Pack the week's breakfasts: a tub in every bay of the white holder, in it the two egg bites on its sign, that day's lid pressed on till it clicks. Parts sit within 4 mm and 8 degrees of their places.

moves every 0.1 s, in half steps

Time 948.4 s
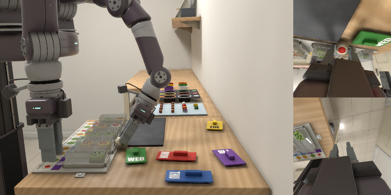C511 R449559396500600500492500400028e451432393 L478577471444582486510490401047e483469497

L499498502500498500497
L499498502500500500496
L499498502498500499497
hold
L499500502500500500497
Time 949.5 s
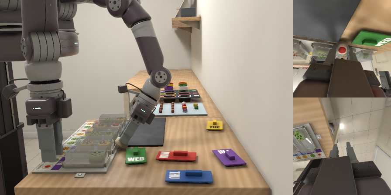C511 R449559396500600500492500400028e451432393 L478577471444582485511489401037e483469497

L502472501497504498500
L504452501495508494500
L506438499492516490500
L495440489488528482500
L484452477484538474500
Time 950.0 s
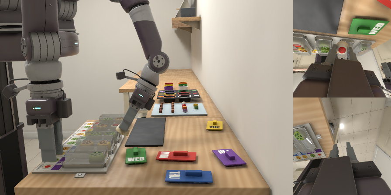C511 R449559396500600500492500400028e451432393 L479566470450585486497483402037e481455496

L471474468483548469500
L463490462483556464500
L458500462486560464500
L459502460489560463500
L458502459493560464500
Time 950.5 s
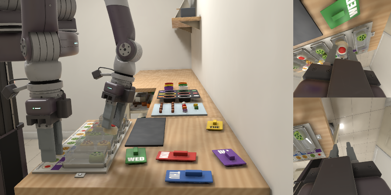C511 R449559396500600500492500400028e451432393 L470563460474596494444480420037e466444485

L458502459495562465500
L458502459496562471500
L457504461500562476500
L459504460500562483500
L459502460501562488500
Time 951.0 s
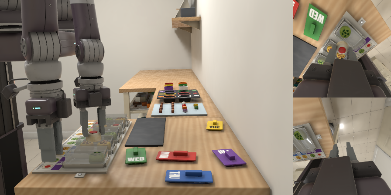C511 R449559396500600500492500400028e451432394 L460564448497600500406498465037e449443474

L463502462499558494500
L467502467498554499500
L475502476500540500500
L483502486500526500500
hold
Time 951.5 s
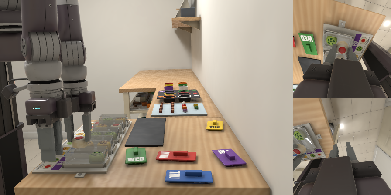C511 R449559396500600500492500400028e451432394 L452565440500600500400500507037e442446470

L497498501
hold
L499498502
hold
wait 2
L501508506500500500497
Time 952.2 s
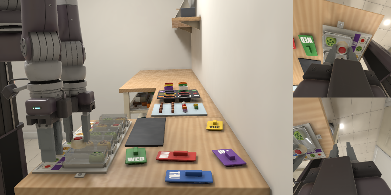C511 R449559396500600500492500400028e451432394 L452565440500600500400500508037e442446470

L502520508
L502530508
L499534504
L496532502
L494522501
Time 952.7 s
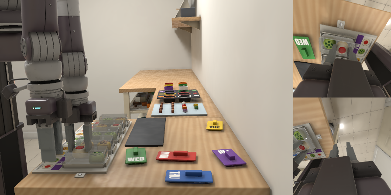C511 R449559396500600500492500400028e451432394 L452573441500600500400500508037e443452469

L496510502
L498502503498502499505
hold
L499498502500500500500
hold
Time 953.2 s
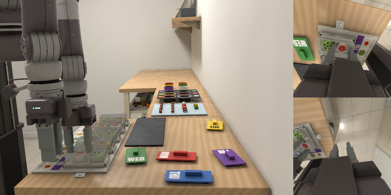C511 R449559396500600500492500400028e451432394 L452575441500600500400500509042e443454468

hold
hold
L499498502500500500473
hold
hold
hold
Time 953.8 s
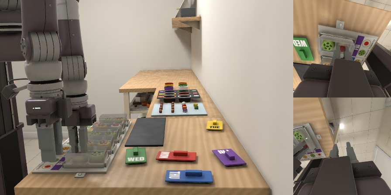C511 R449559396500600500492500400028e451432394 L452575441500600500400500509015e443454468

L499502502
L499504502
L499504502
hold
L496504502
L493502503
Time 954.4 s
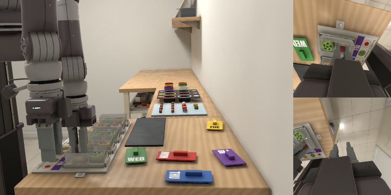C511 R449559396500600500492500400028e451432394 L452575441500600500400500508015e443454468

L489502505
L488502504
L489502505
hold
hold
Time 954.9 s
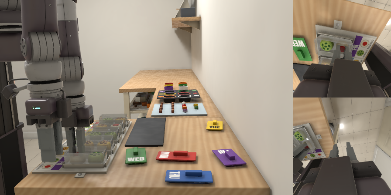C511 R449559396500600500492500400028e451432394 L450575441500600500400500509015e441454468

hold
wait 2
L498490503
L499474504
L508456503500494500500
L522450503500484500500
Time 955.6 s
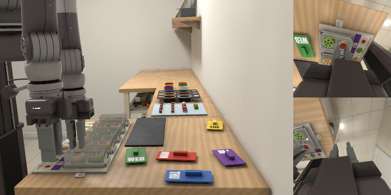C511 R449559396500600500492500400028e451432394 L452569441500600500400500505015e442449469

L550464505500468500500
L576484509500452500513
L595502509500442500500
L604510511500436500500
L607512510500434500500
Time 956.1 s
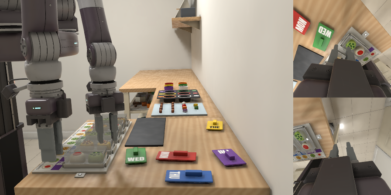C511 R449559396500600500492500400028e451432394 L474567443499600500409499458028e455449474

L604512511500436500500
L604512511499434497500
L604512511499434497500
L605512509499434497500
L603512509500436500500
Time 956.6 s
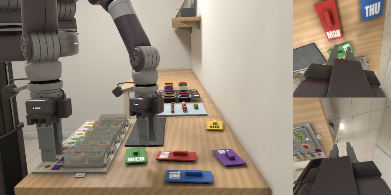C511 R449559396500600500492500400028e451432394 L502571445499600500449500414028e470460480

L594510508500442500500
L578508507499452497500
L553506504499466497500
L532504503499480497500
L513500502499490497500
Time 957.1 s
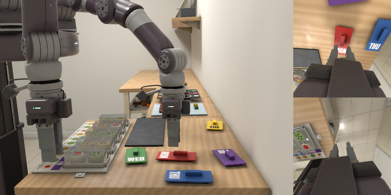C511 R449559396500600500492500400028e451432393 L518573447499600500481500402028e477474485

hold
L499498502
hold
hold
B504500500
B509500500
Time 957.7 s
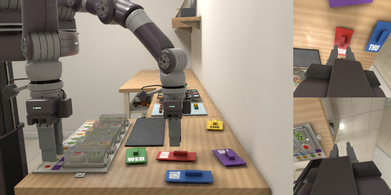C511 R450559396500600500492500400028e451432393 L519573447500600500481500402028e477475485

B510500500
hold
hold
hold
hold
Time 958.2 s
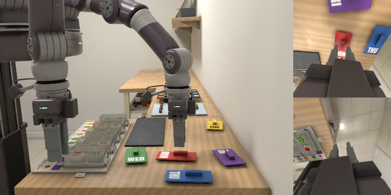C511 R452559396500600500492500400028e454432393 L521573446500600500481500402028e480474484

hold
hold
hold
hold
hold
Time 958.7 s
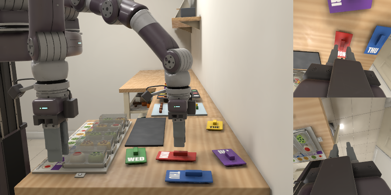C511 R453559396500600500492500400028e454432393 L521573446500600500481500402028e480475485

hold
L495504504
L497514505
L498526503
L496532502
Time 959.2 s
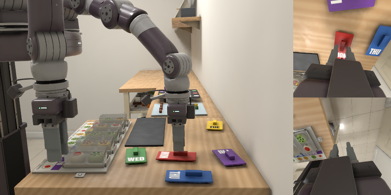C511 R452559396500600500492500400028e454432393 L521577447500600500481500402028e479478485

L496528502
L496518502
hold
hold
L499498502
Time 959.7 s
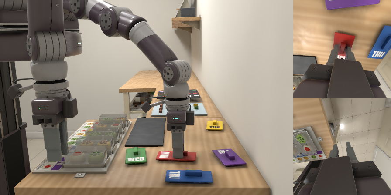C511 R452559396500600500492500400028e454432393 L520581447500600500481500402028e478484485

L499498502500500500482
L498498503
hold
L498498503500500500495
hold
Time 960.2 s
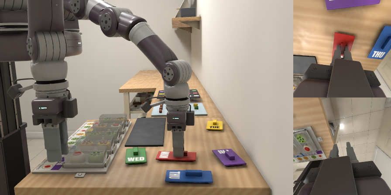C511 R452559396500600500492500400028e454432393 L520581447500600501481500402013e478484485

hold
L498484503
L494468508
L482448529
L468440553500498500500
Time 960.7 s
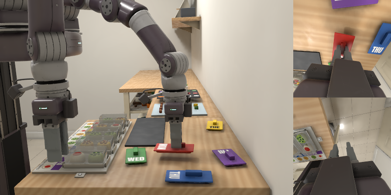C511 R453559395500600500492500400028e454432393 L519574450501600500481500402013e480473485

L454450578
L444468593502496501500
L440482599
L442490599502496501500
L442492599
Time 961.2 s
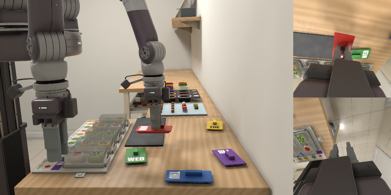C511 R452559396500600500492500400028e454432393 L504567474501600499485500401013e479449492

L442492599502496501500
L441492600
L441492600502496501500
L442492599
L441492598502498501500
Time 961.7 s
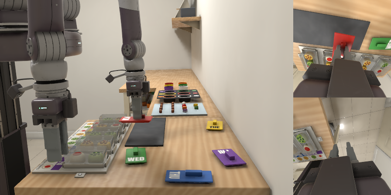C511 R452559396500600500492500400028e454432393 L489565499501600500487500401013e478439504

Re499500502 L441494598502496501500e504486554
R499498502 L442494599
L444492600502496501500
L442494599
L444498597501496498500
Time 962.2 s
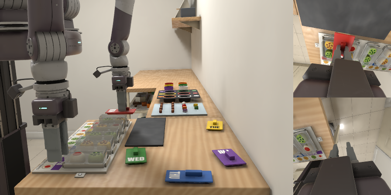C511 R453559396500600500492500400028e454432393 L473564524500600499490499400013e480437521

L449504589
L463510565503498499500
L477514537
L490510515
L497504505
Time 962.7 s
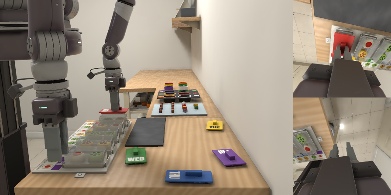C511 R453559396500600500492500400028e454432393 L466566535500600500492500400013e482440535

hold
hold
hold
L496506499
L492512497
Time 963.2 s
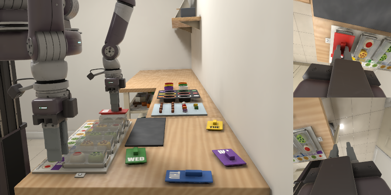C511 R452559396500600500492500400028e454432393 L466567535500600500492500400013e482441534

L492514497
L497514498
L497516501
L496516502
L499516502
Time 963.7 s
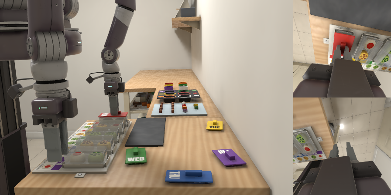C511 R452559396500600500492500400028e454432393 L465570535500600500492500400013e483445534

L499520502
L499520502
L499520502500500500504
hold
hold
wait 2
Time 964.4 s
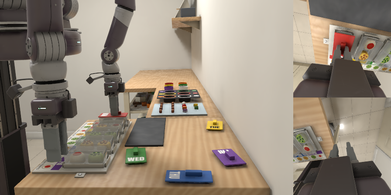C511 R452559396500600500492500400028e454432393 L465570535501600501492501400013e483445533

L498506503
L498496503
L498494503
L499494502500500500515
hold
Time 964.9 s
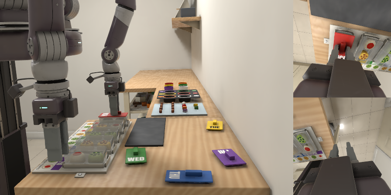C511 R453559396500600500492500400028e454432393 L465570535500600501492501400028e482445533

L497496501
hold
hold
hold
L499486502
L503472499500498500500
